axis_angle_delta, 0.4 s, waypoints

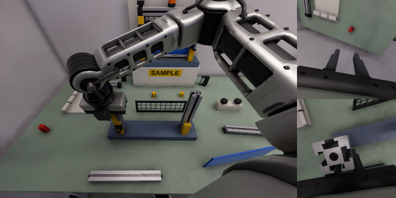R 379 -10 154, 19 -8 -98, -39 -92 0, 25. L 486 340 244, 40 0 -92, -84 39 -37, 37. Base. Head -22 45. Camera 115 -31 480, 65 -27 -71, -38 -92 0

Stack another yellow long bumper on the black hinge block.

right position: 0.0 -0.1 -0.1; rotation: 0.00 0.00 1.00 0.5; gripper: 3.7
left rotation: 0.15 0.43 -0.89 0.1; gripper: 5.2
base: 0.0 0.0 0.0
